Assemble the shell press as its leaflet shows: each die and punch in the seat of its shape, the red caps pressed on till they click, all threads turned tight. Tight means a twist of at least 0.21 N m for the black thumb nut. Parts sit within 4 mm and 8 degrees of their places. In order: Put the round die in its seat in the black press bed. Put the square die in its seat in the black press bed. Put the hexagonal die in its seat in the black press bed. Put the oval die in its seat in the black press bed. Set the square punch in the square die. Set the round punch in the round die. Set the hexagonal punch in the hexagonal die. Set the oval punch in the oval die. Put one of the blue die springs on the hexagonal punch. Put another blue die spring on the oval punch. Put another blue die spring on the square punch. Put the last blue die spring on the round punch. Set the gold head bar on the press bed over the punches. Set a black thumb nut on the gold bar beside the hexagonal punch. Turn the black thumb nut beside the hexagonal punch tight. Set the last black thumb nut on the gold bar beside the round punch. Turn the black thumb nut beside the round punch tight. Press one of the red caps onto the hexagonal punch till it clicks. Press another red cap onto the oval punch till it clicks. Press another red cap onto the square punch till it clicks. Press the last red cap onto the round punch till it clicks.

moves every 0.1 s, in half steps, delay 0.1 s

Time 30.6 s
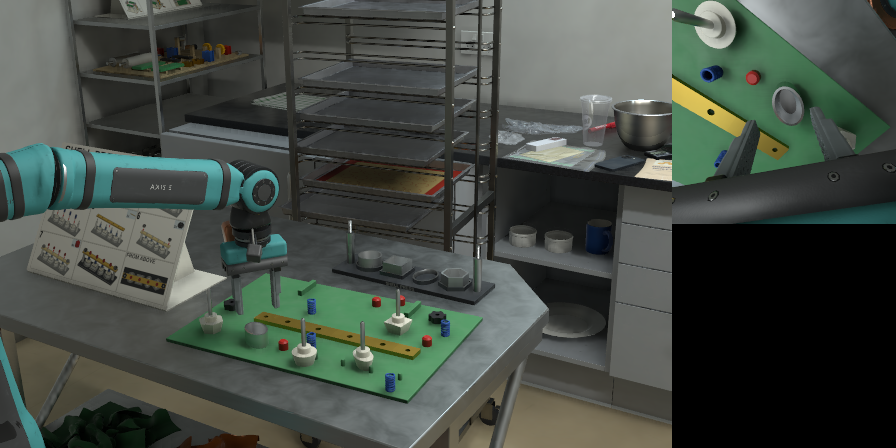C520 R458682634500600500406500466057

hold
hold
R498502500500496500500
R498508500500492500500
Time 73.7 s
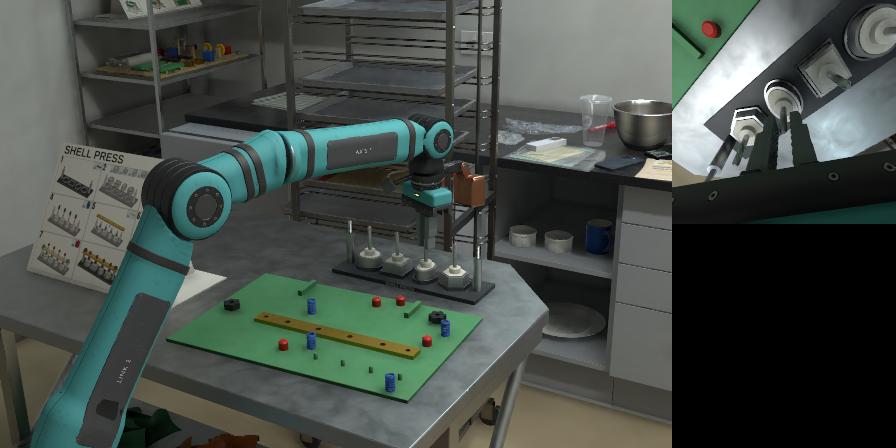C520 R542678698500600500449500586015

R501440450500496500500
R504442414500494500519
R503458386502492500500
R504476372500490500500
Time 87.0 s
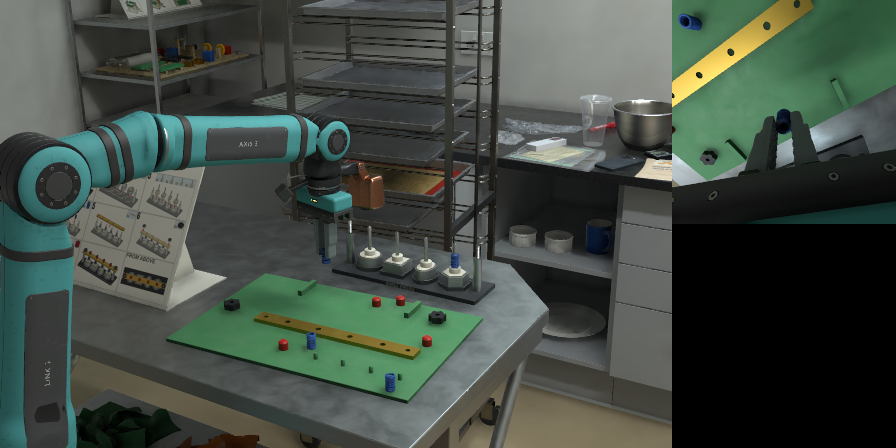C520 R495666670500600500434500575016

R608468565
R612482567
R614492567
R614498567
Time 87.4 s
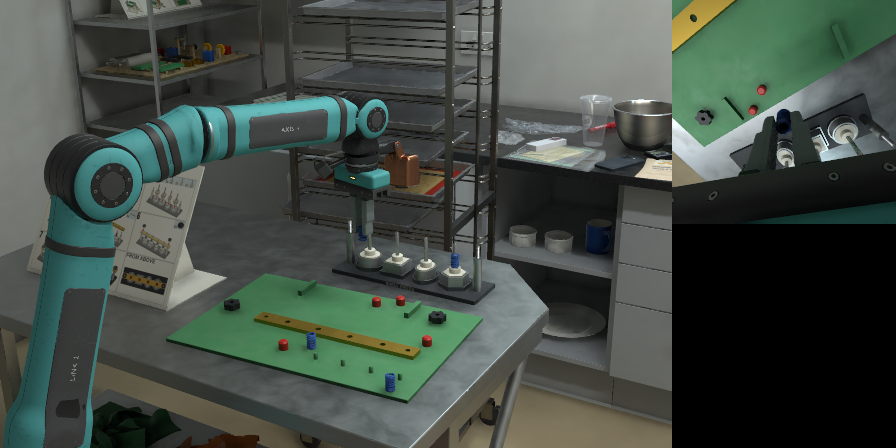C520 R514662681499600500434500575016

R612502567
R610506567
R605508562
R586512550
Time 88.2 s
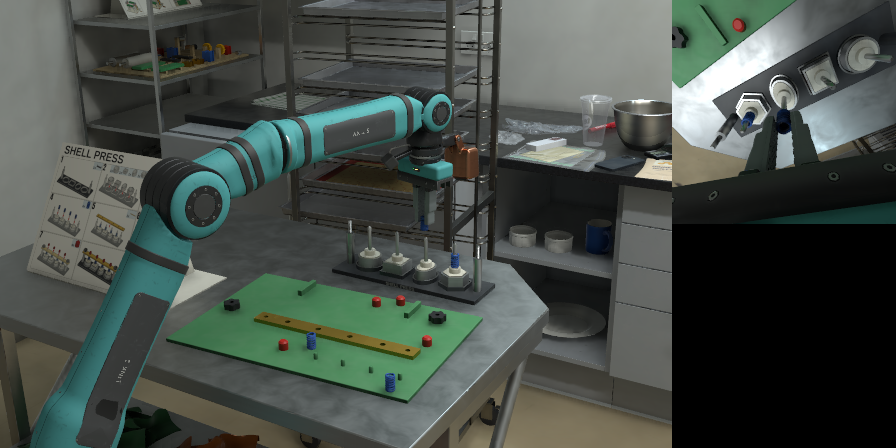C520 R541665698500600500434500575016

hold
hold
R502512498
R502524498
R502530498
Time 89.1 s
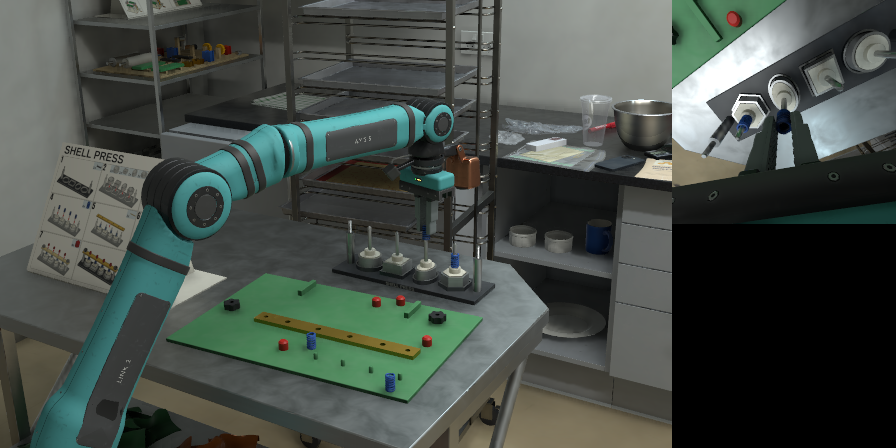C520 R542672698500600500434500575016

R498552498
R498544500
R500532498
R498516498
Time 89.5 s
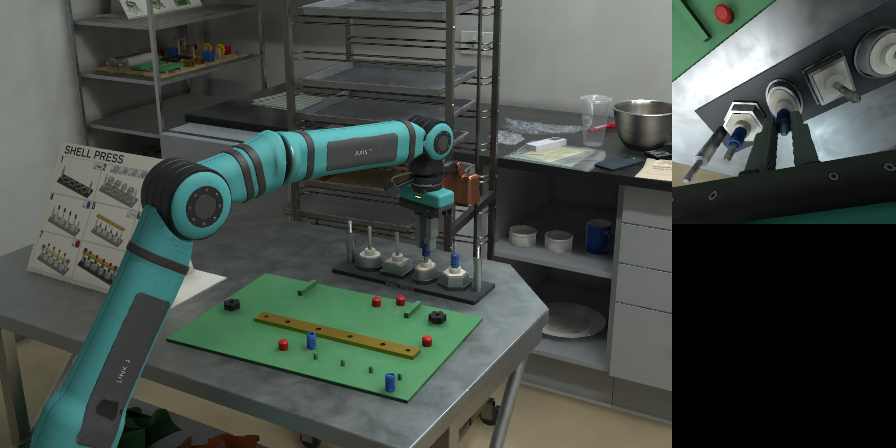C520 R542681698500600500434500575016

hold
R498500498
hold
hold
R500500500500500500510
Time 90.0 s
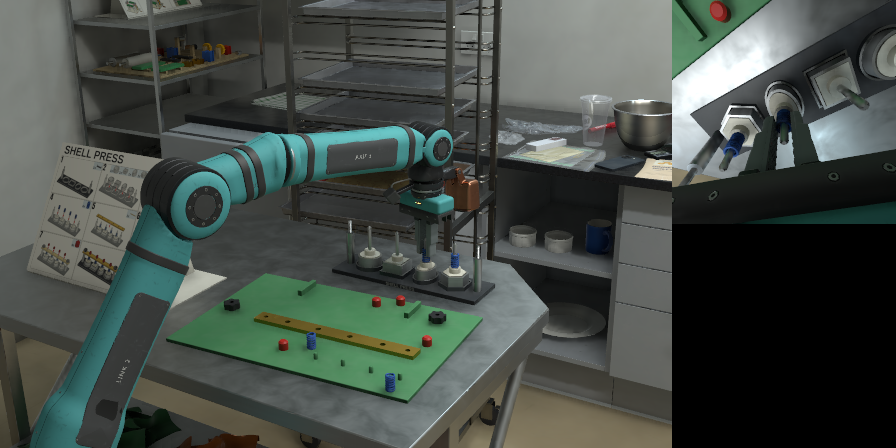C520 R542683698500600500434500575016

R500500500500500500508
hold
R498496498
R498486498
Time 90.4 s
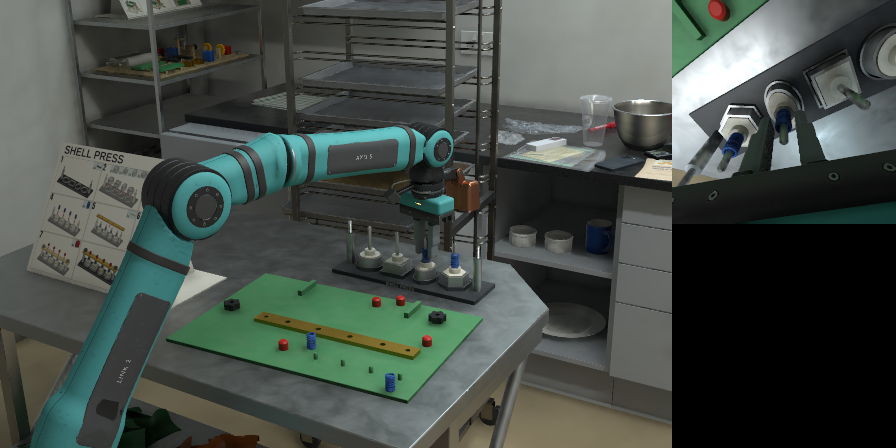C520 R542683698500600500434500575024

R498470498
R493450489
R480432476
R462434452
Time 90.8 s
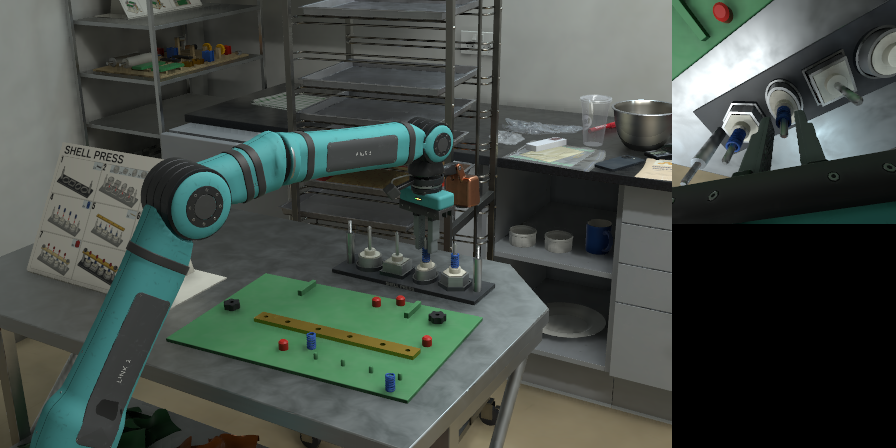C520 R542678698500600500434500575024

R441450428
R426472411500500500510
R419486402
R417492400
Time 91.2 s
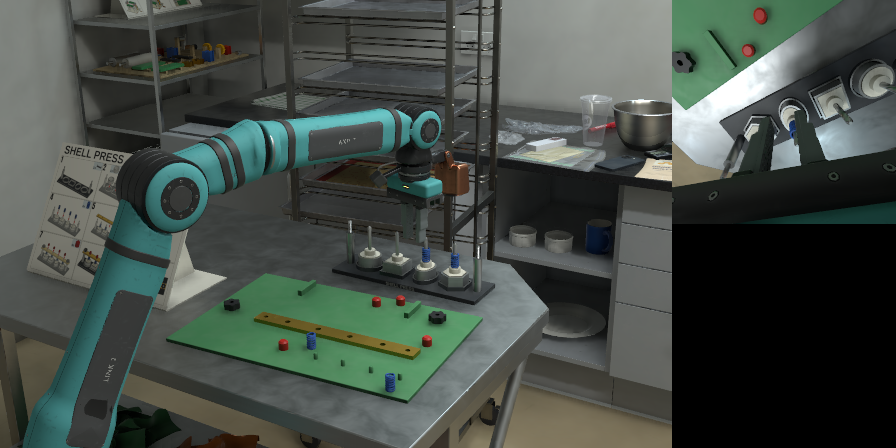C520 R532671685500600500434500575034

R417496398
R417496398
R417498398
R417498400
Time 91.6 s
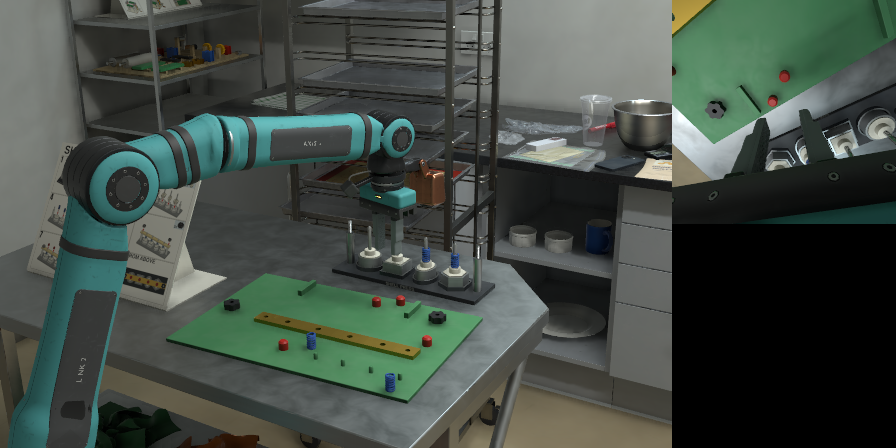C520 R517670668500600500434500575034

R417498400
R417498398
R417498398
R417504400
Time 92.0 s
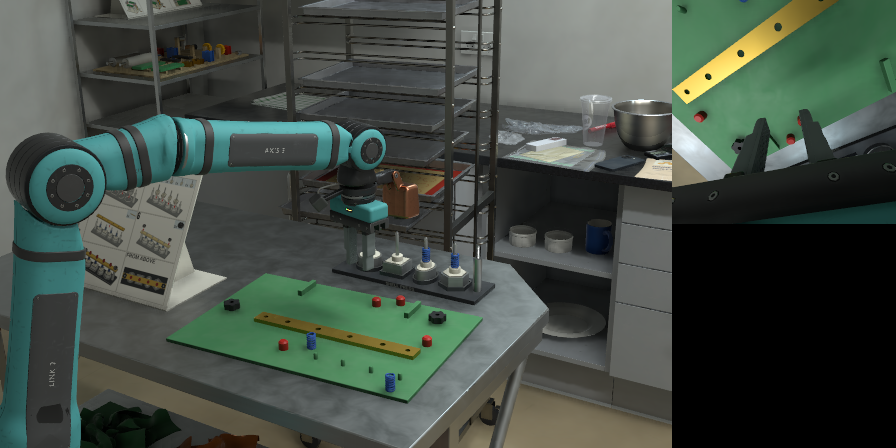C520 R503670651500600500434500575034

R417512400
R423526404
R428540413
R442550432
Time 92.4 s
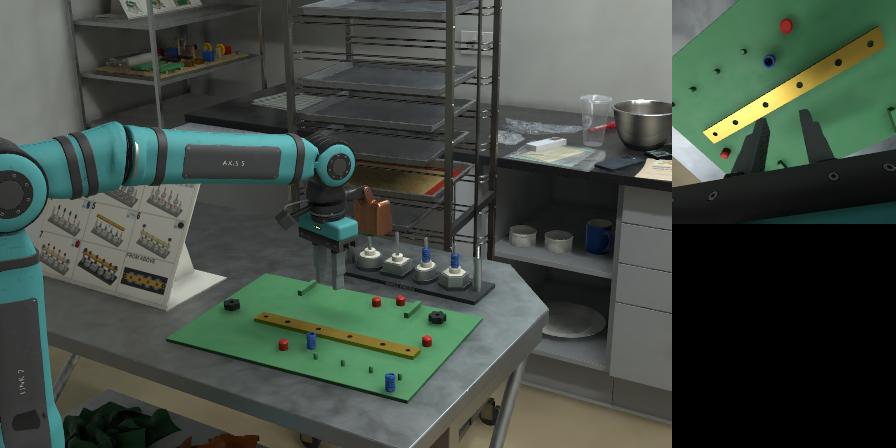C520 R489673634500600500434500575034

R462552454
R482540478
R493522491
hold
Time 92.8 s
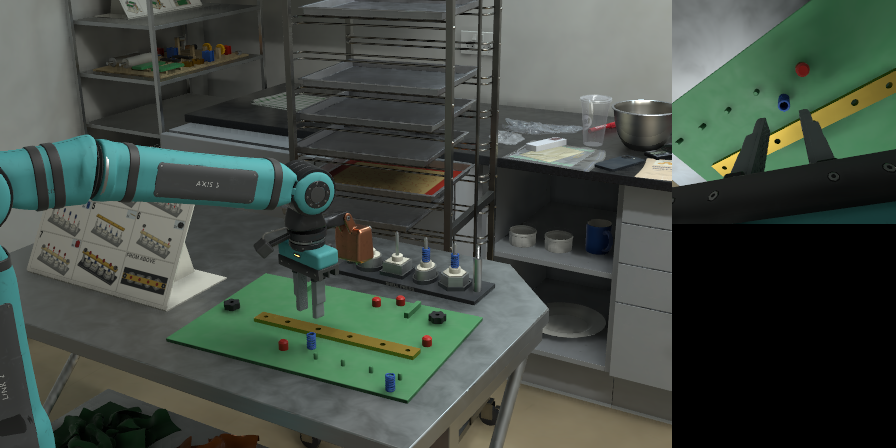C520 R483682626500600500434500575034

hold
hold
hold
R500514502
R500528502
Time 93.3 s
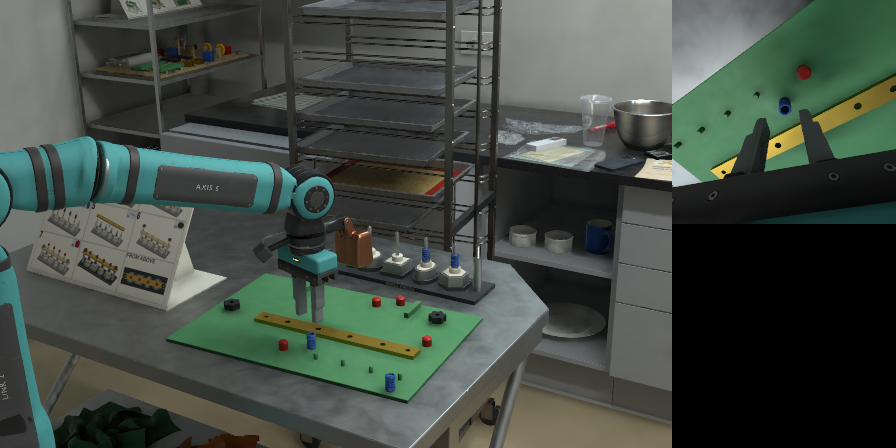C520 R483683626500600500434500575034

R500546502
R498552500
R498546500
R498536500
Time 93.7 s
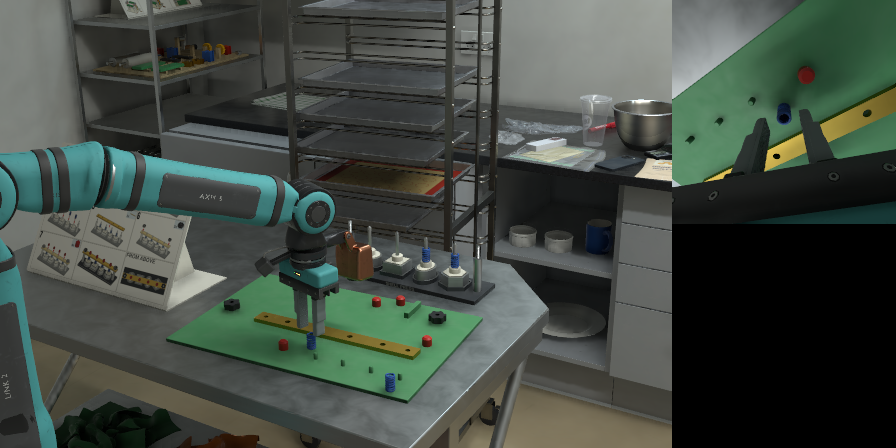C520 R483691627500600500434500575034

R498520500
hold
hold
R500498500500500500466
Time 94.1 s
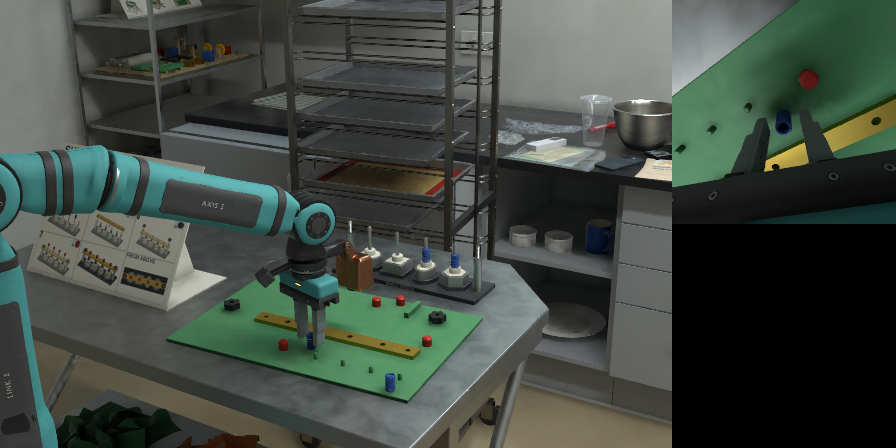C520 R483694627500600500434500575034

hold
hold
hold
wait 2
R498480498
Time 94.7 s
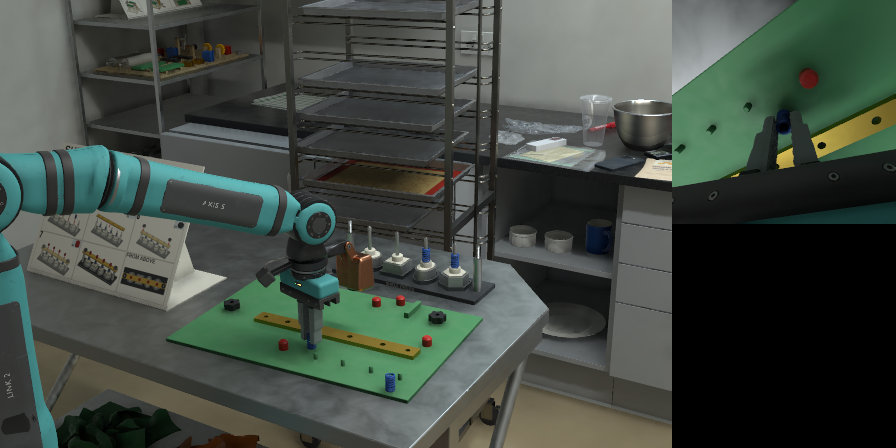C520 R483694627500600500434500575015

R498458500
R501422506
R507398515
R515384532
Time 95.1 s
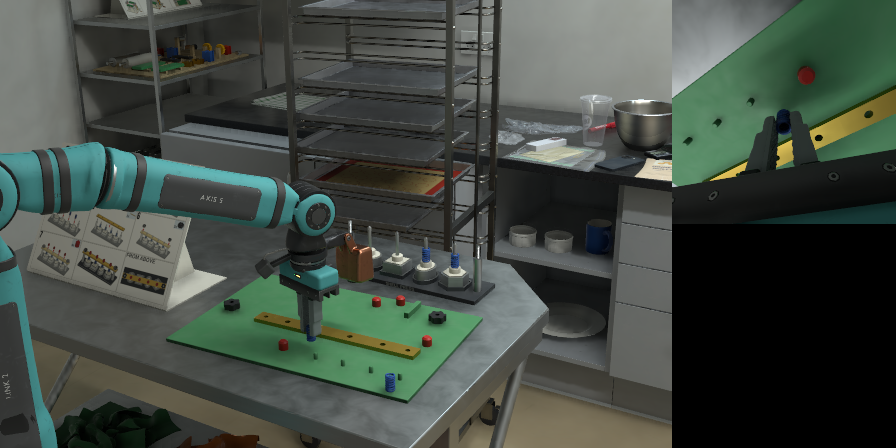C520 R483688627500600500434500575015

R526386549
R537402572
R548422589
R554446604
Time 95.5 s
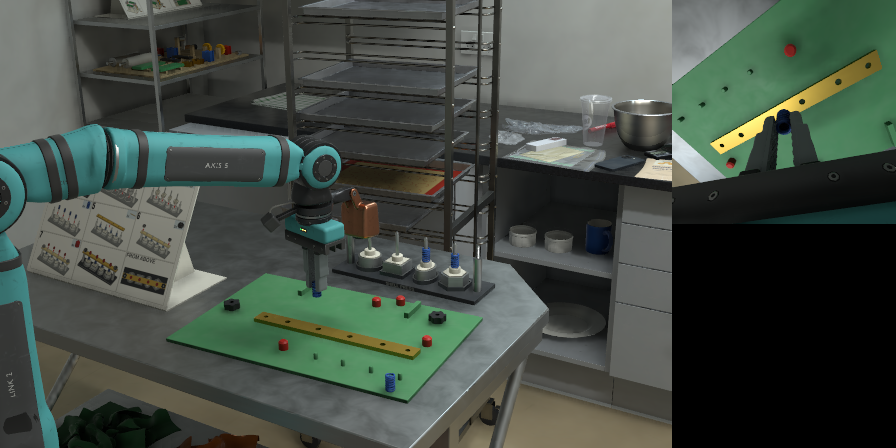C520 R488669635500600500434500575015

R560464612
R561482616
R563492616
R563498618
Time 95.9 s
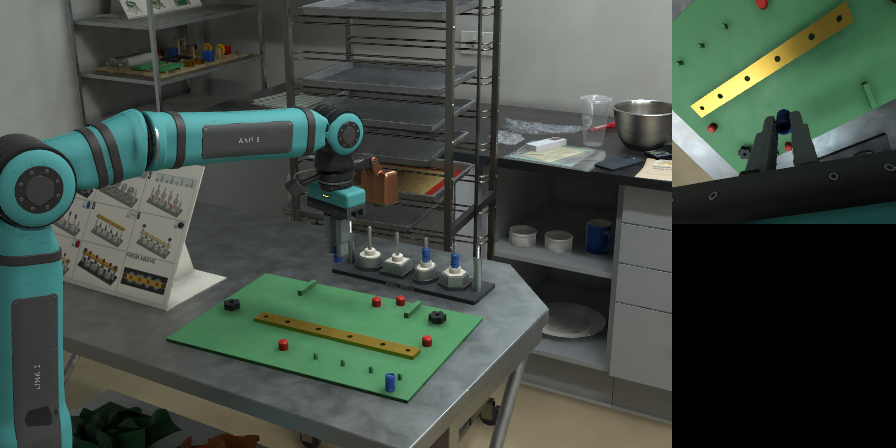C520 R498662653500600499434500575015

R563498616
R561498616
R561498616
R563500616
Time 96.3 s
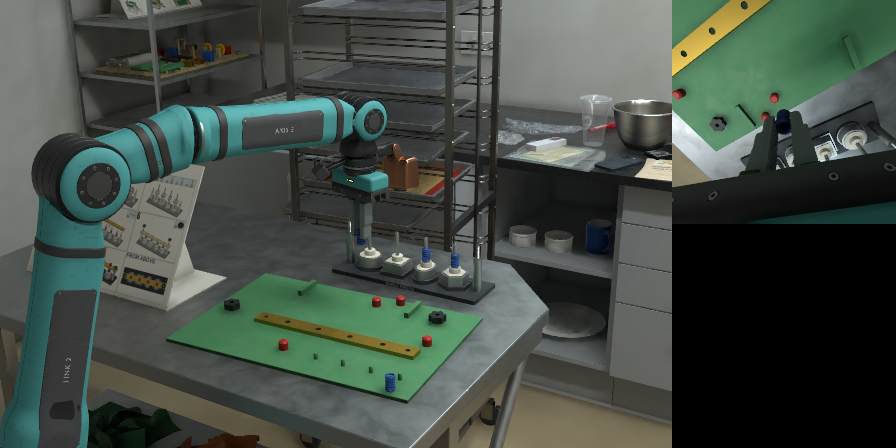C520 R511661676500600499434500575015

R563502616
R562506614
R556510608
R544514587
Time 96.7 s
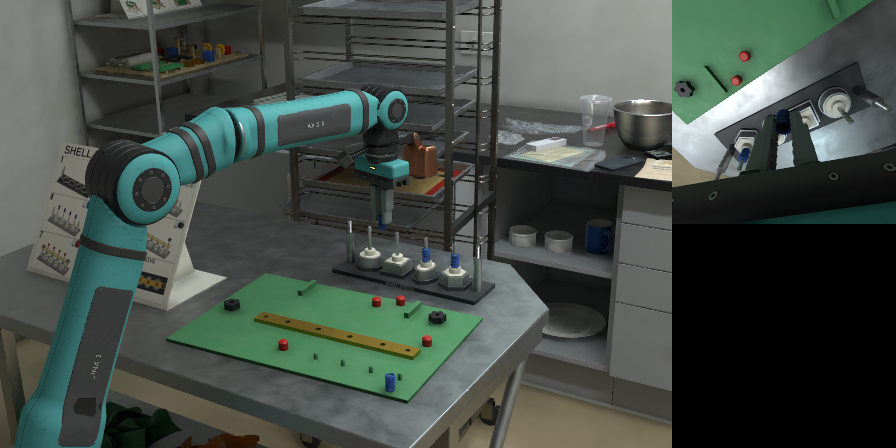C520 R520662694500600499434500575015

R533516559
R517510532
R507504513
hold
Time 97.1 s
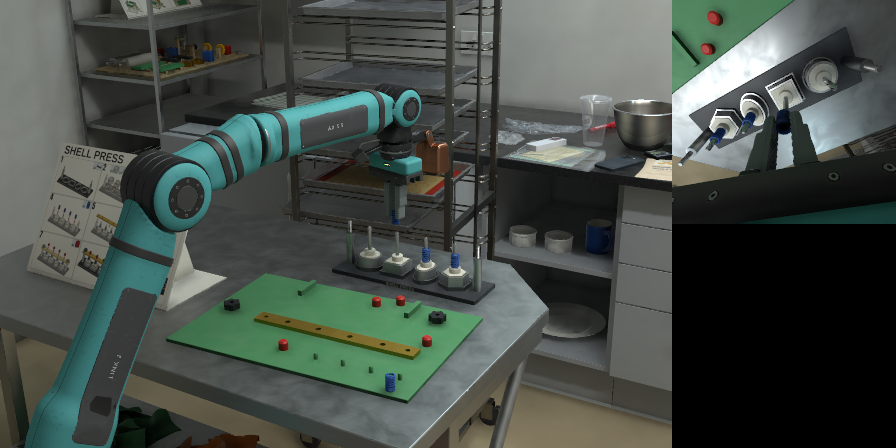C520 R527665707500600499434500575015

hold
R500510498
R502522498
R502530498
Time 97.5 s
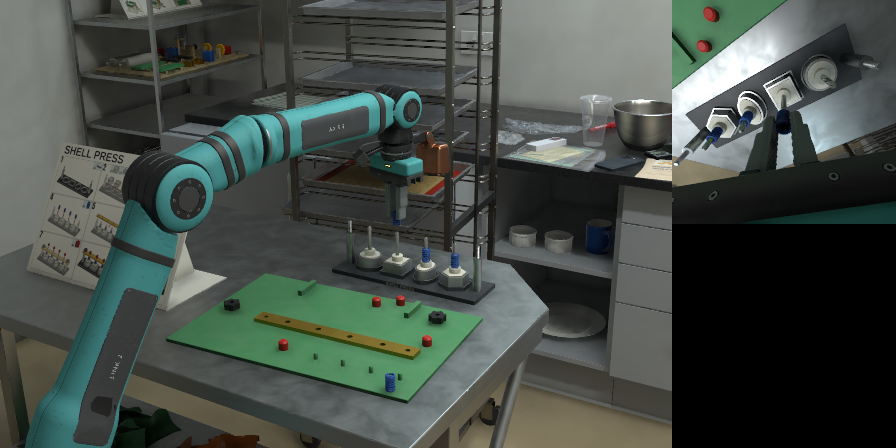C520 R527666707500600500434500575015

R500530498
R500534498
R498542498
R500552498
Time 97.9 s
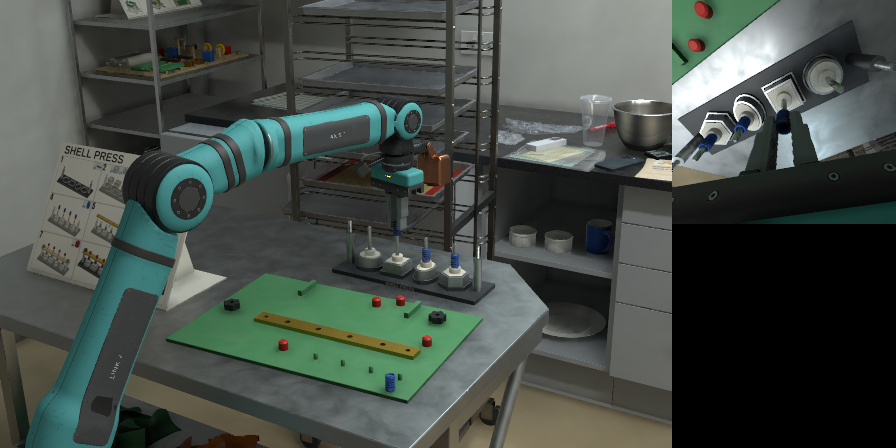C520 R528672707500600500434500575015

R500552498
R498544498
R498532498
hold
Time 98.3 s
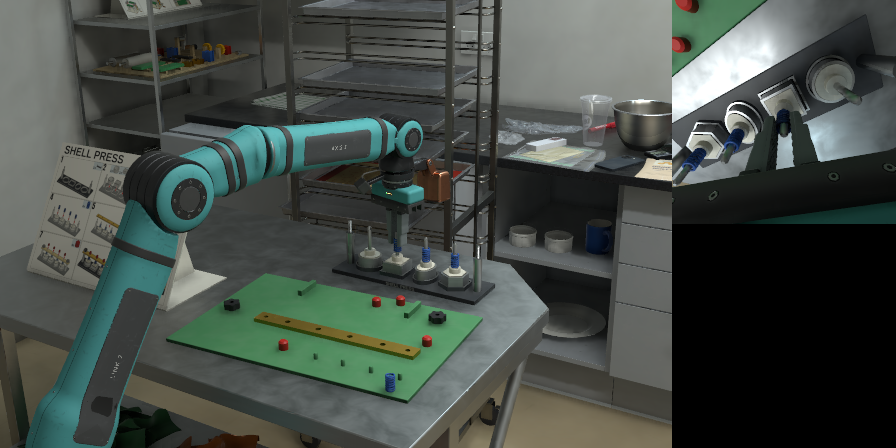C520 R528682708500600500434500575015

hold
hold
R500498498500500500510
R500498498500500500508
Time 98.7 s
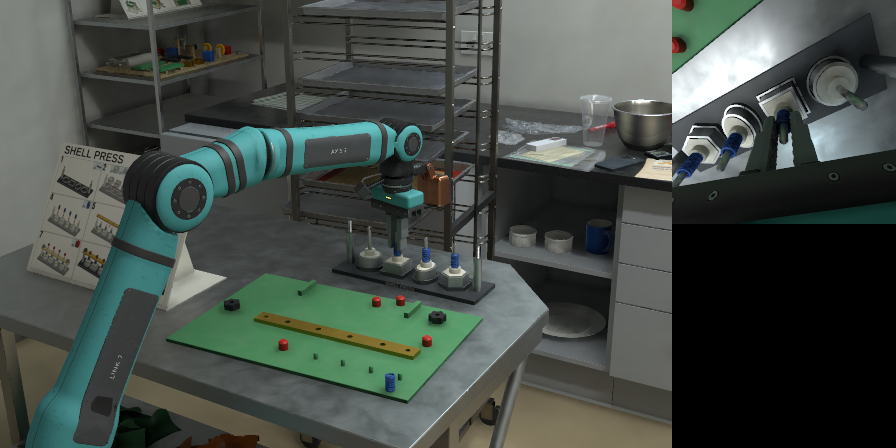C520 R528683708500600500434500575025

hold
hold
R498494498
R498478498
R499460494
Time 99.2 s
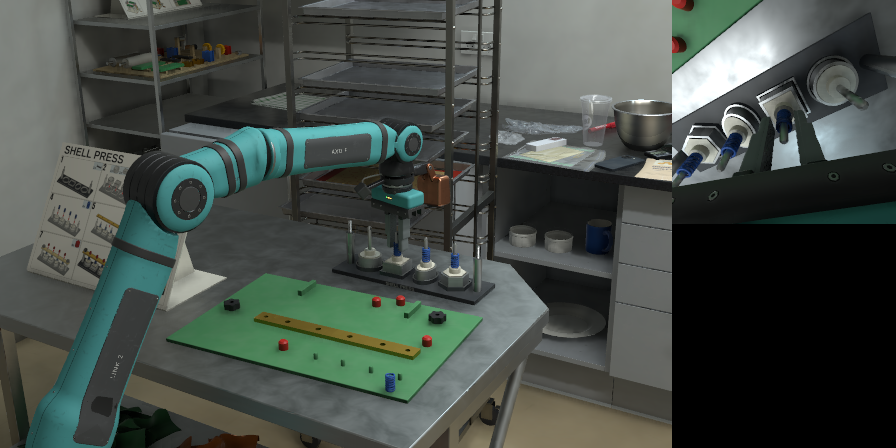C520 R528682708500600500434500575023

R496440476
R495432449
R492442415
R491462387
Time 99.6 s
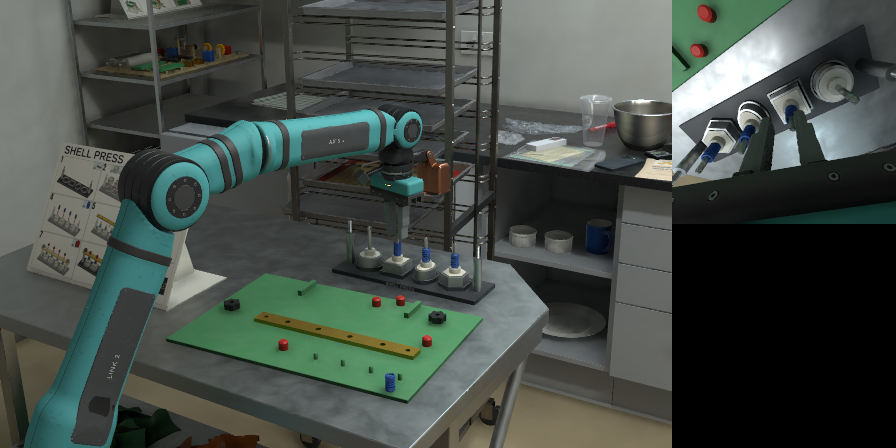C520 R527672701500600500434500575023

R488482370
R487492366500500500511
R487494366
R489496366
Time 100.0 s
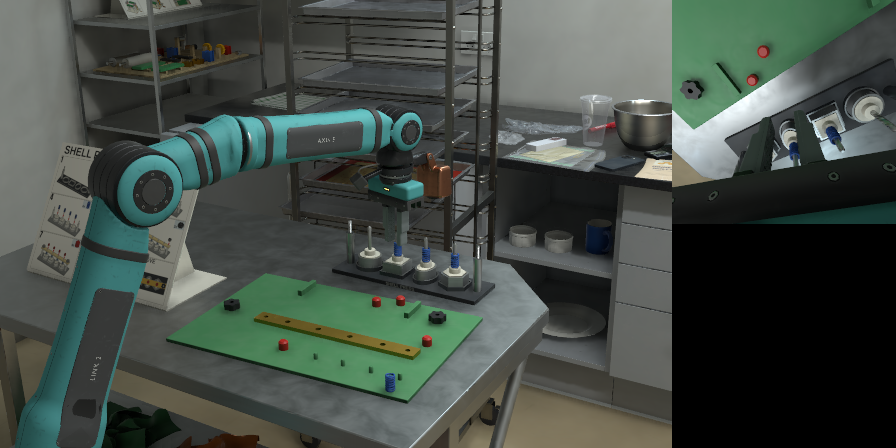C520 R525670678500600500434500575034

R487496366
R487498364
R487498364
R487498364
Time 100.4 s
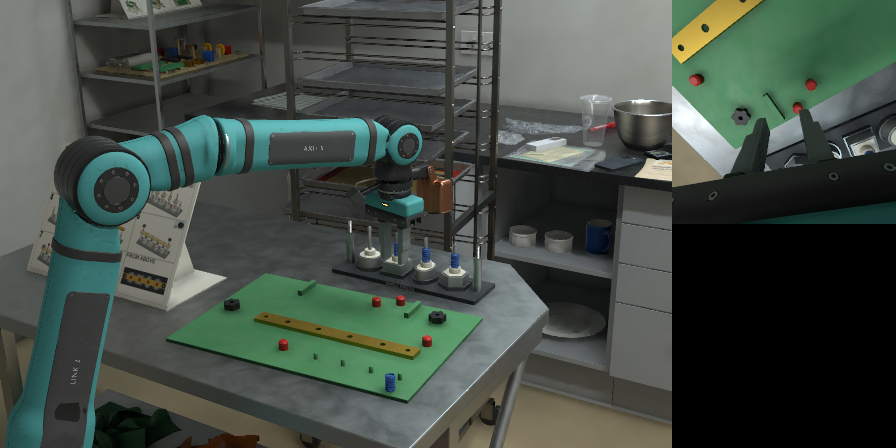C520 R523670655500600500434500575034

R487496366
R487496366
R487496366
R487498366
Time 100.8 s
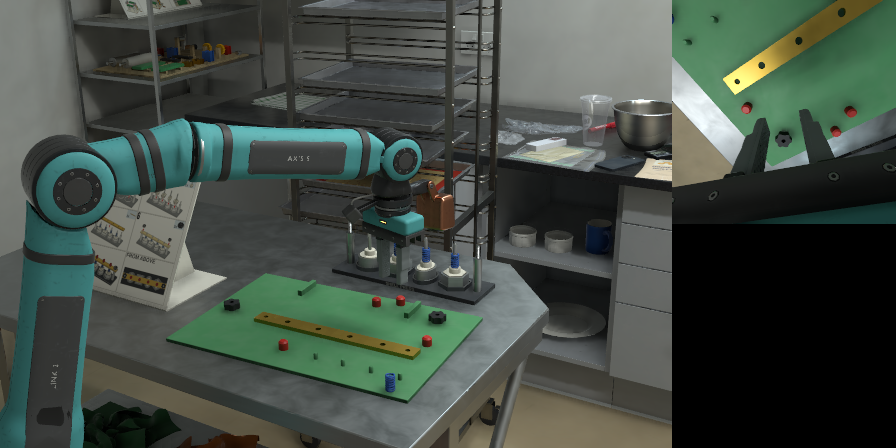C520 R521670632500600500434500575034

R486500368
R486502368
R486508368
R486516368
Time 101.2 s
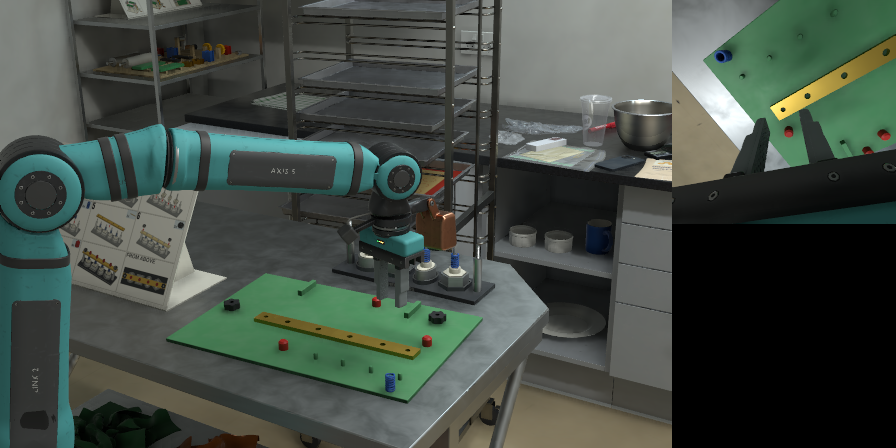C520 R519671612500600500434499575034

R488530376
R488544392
R491554423
R494550455
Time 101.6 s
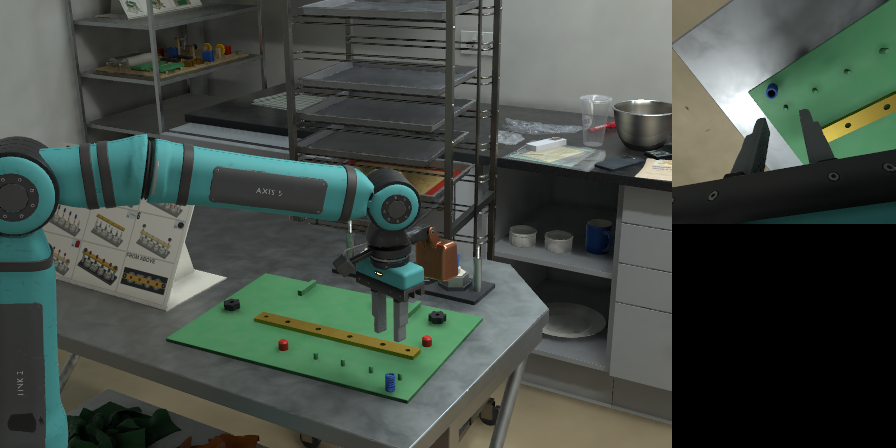C520 R517678590500600500434499575034

R498534482
hold
hold
hold
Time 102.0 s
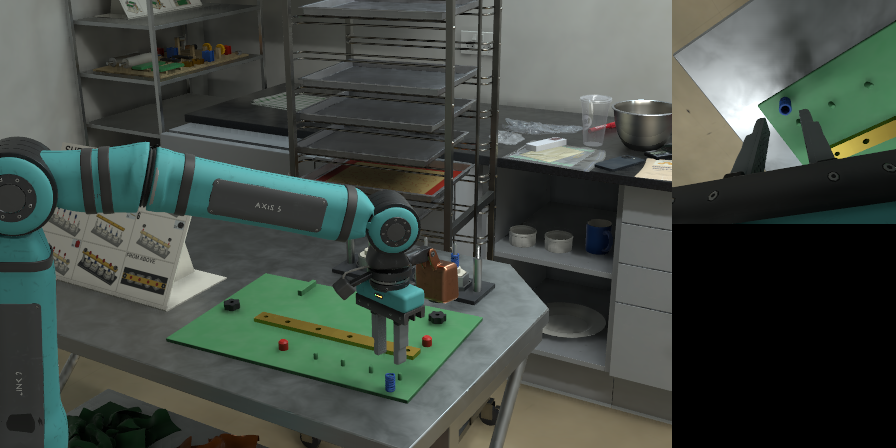C520 R517683587500600500434500575034

hold
hold
R496498502
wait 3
R498510502
R500526504
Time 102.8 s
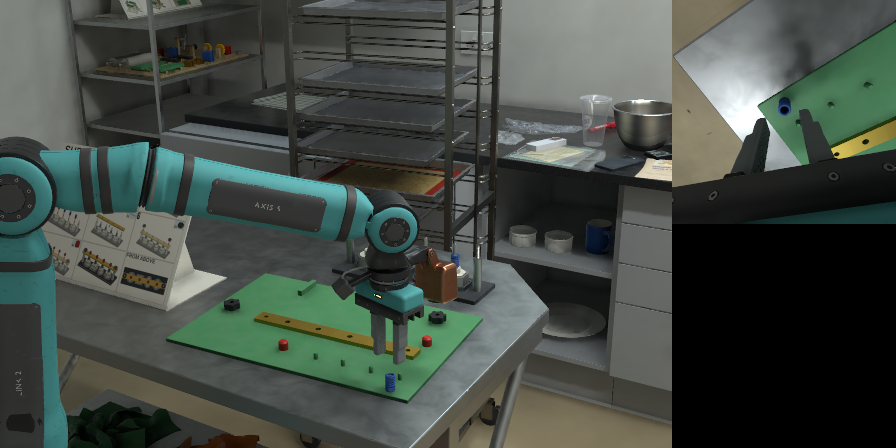C520 R517683588500600500434500575034

R500542504
R498550502
R498544500
R496536500
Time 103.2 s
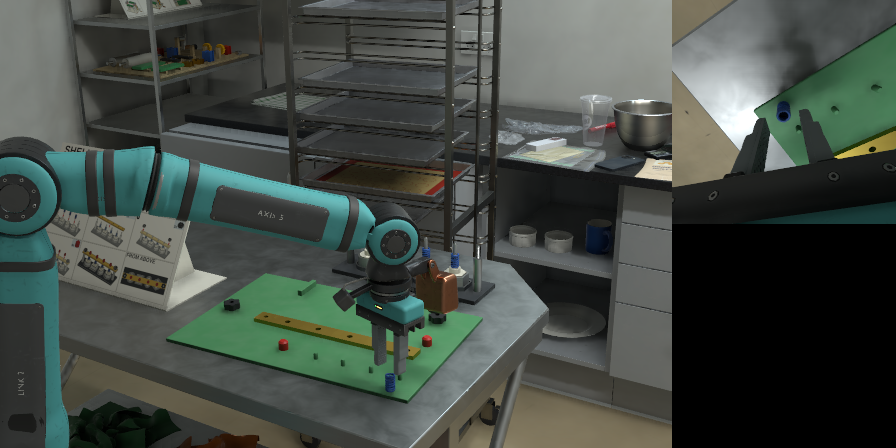C520 R517689588500600500434500575034

R498520500
hold
hold
R498498500500500498466
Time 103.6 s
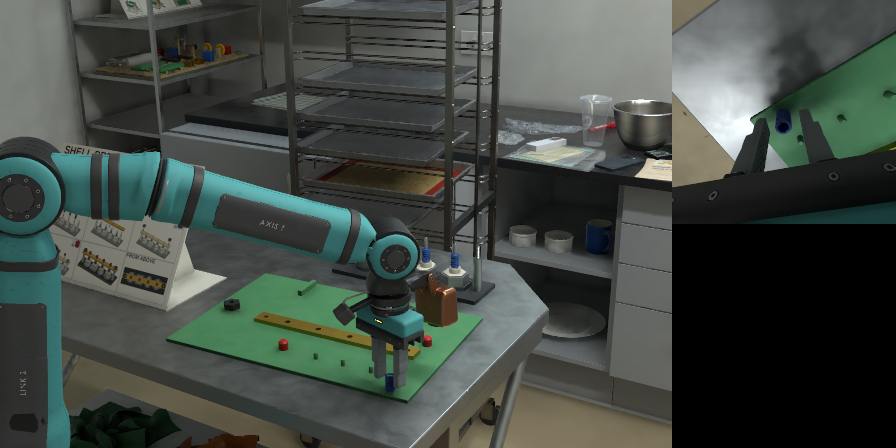C520 R517694588500600500434500575034

hold
hold
hold
hold
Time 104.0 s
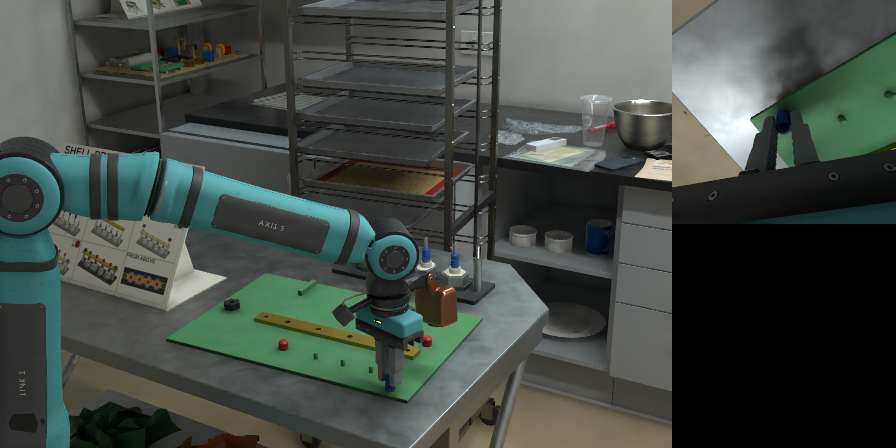C520 R517694588500600500434500575016

hold
R498478502
R498456502
R497420508
R496394518
R496382540
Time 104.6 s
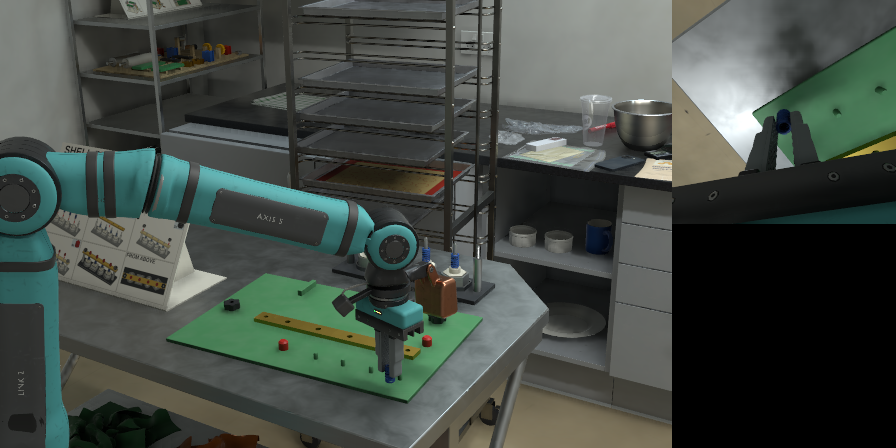C520 R517688588500600500434500575016

R496386562
R496404588
R494424606
R493446620
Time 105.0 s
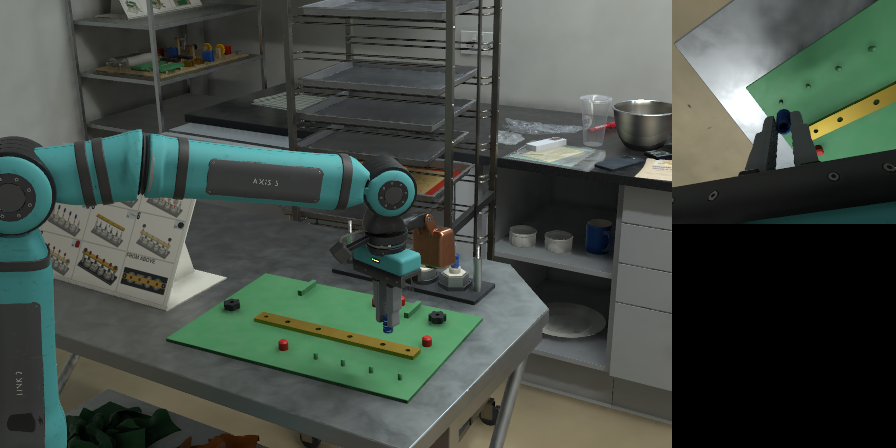C520 R517667600501600500434501575016

R494466628
R493482634
R493492636
R493496636
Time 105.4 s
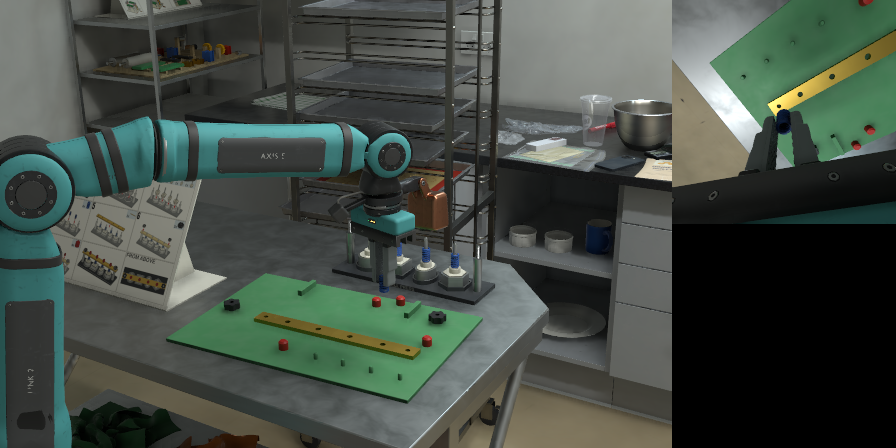C520 R516662622500600499434501575016

R493498636
R493500636
R493500636
R493498636
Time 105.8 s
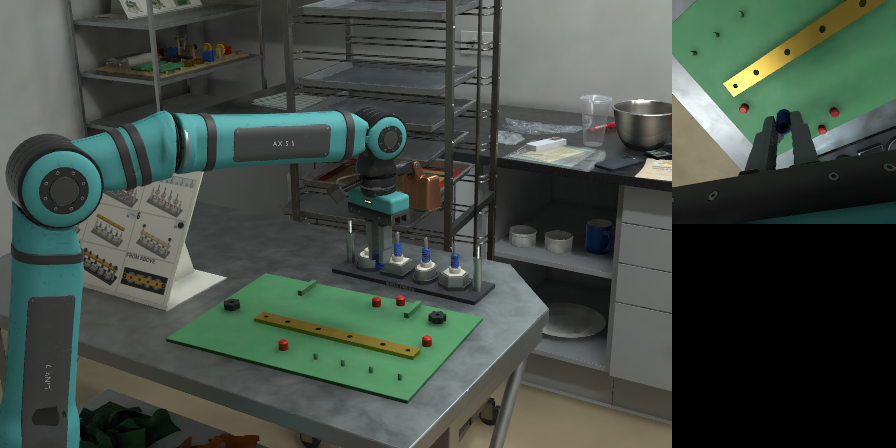C520 R515662646500600499434501575016

R493498636
R493498636502500502500
R493498636
R495500636
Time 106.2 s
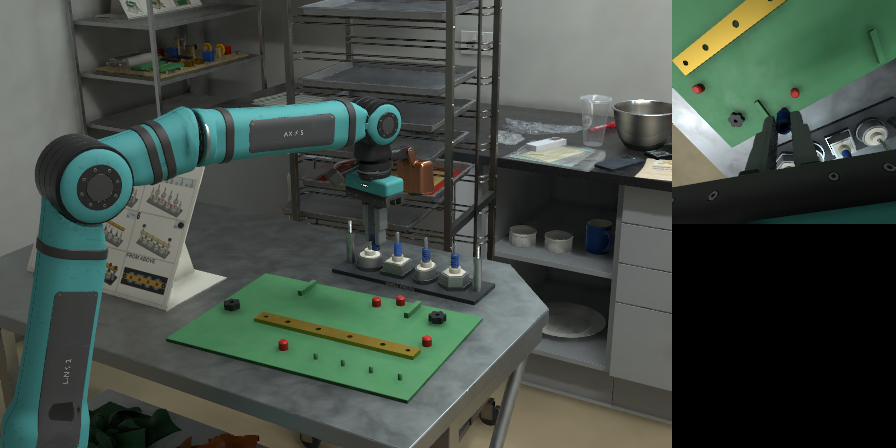C520 R514661666500600499434501575016

R493498634
R493500634
R493500634
R494504632
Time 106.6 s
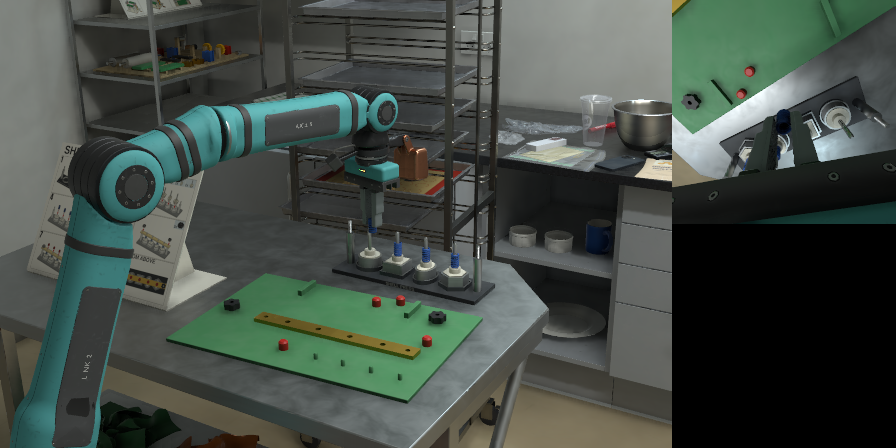C520 R514662693500600499434500575016

R494508624
R495514598
R497516570
R499512536
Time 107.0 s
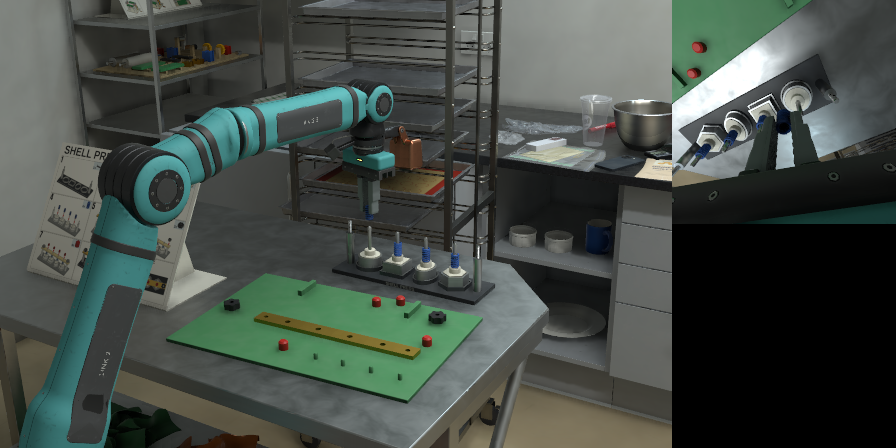C520 R513663712500600499434500575016

R499504514
hold
hold
hold
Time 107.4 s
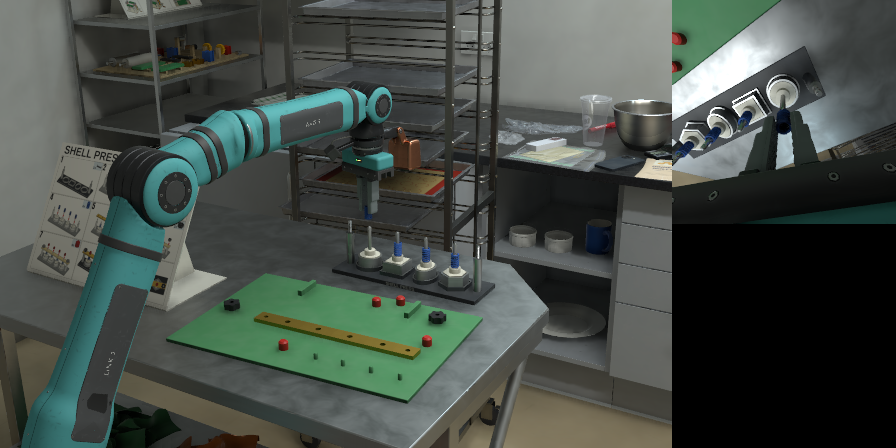C520 R513665717500600500434500575016

hold
R500498496
R503498494
hold
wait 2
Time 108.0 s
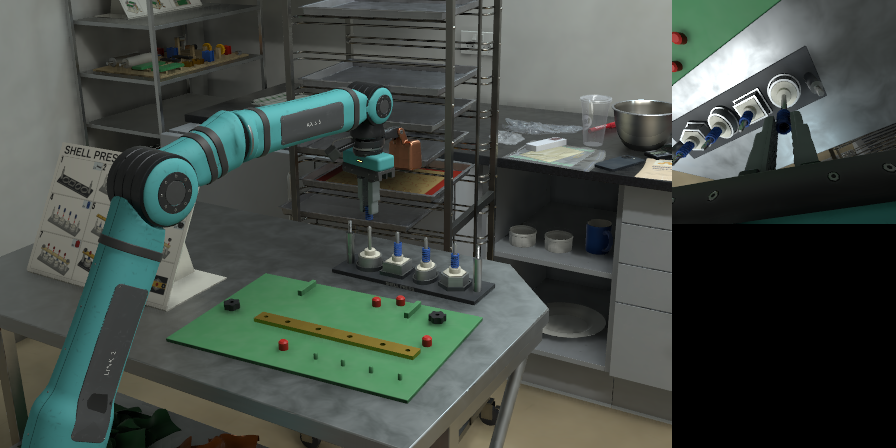C520 R513665717500600500434500575016

hold
R498508498
R498520498
R500526498
R500526498
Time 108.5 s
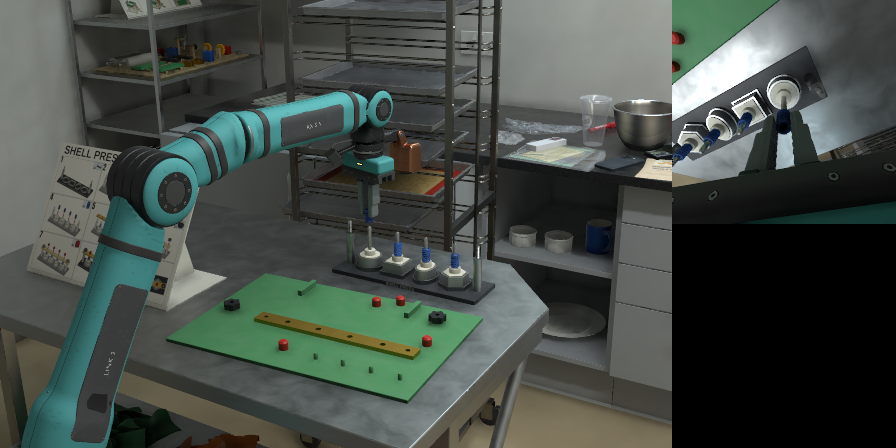C520 R513668717500600500434500575016

R500532498
R498544498
R498552498
R500552498
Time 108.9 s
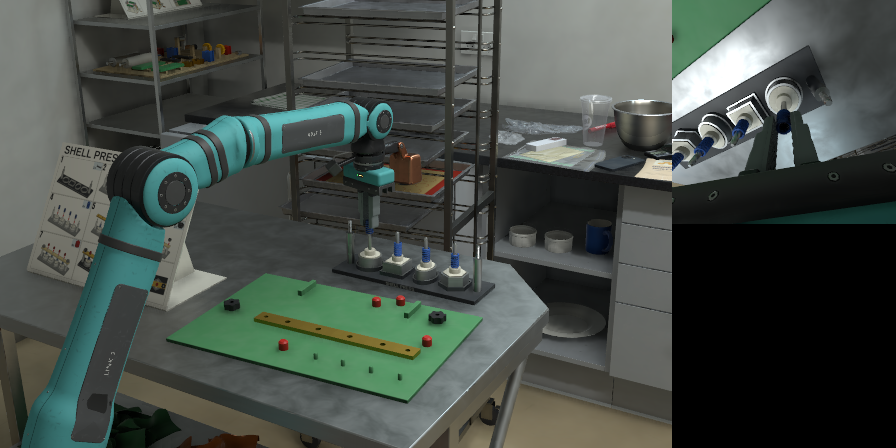C520 R513674717500600500434500575016

R500542496
R500530496
R498516496
hold
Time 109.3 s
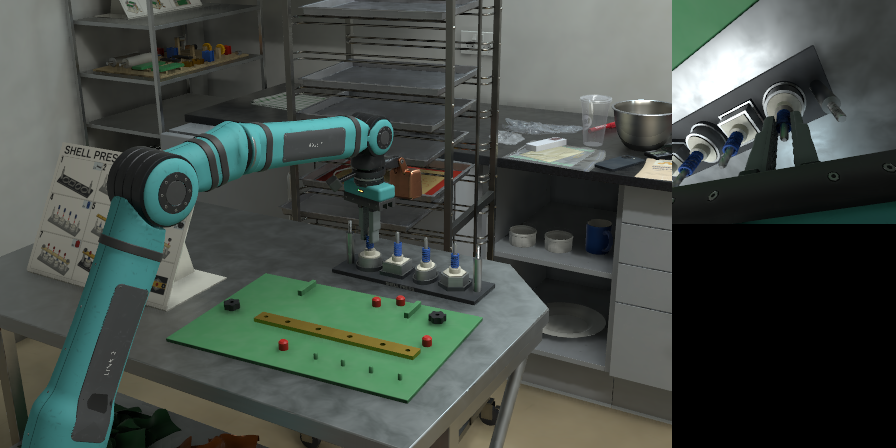C520 R513682717500600500434500575016

hold
hold
R500496498500500500510
R500496498500500500508
hold
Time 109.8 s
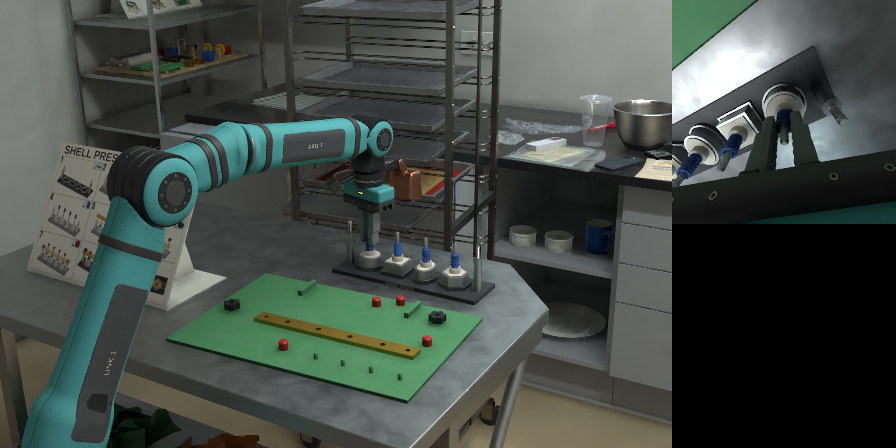C520 R513683717500600500434500575018

hold
R498494498
R498480498
R499460494
R494442475500504500500
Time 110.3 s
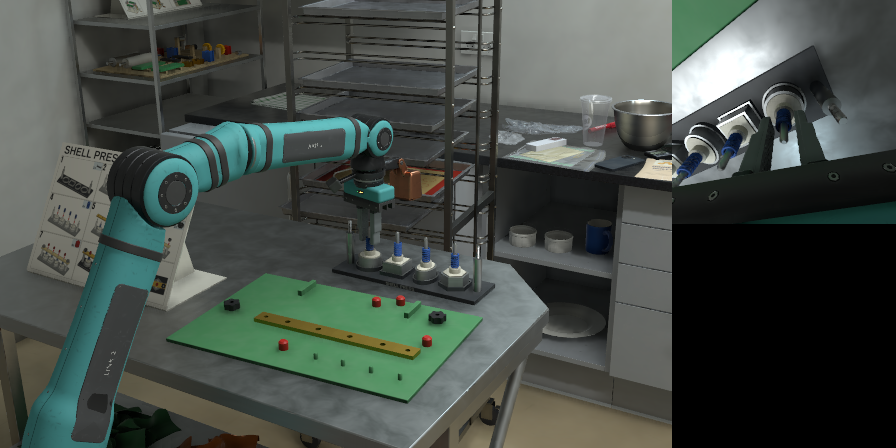C520 R513681717500600500434500575024

R489434451500510500500
R481446424500522500500
R477464405500532500524
R475484399500540500500
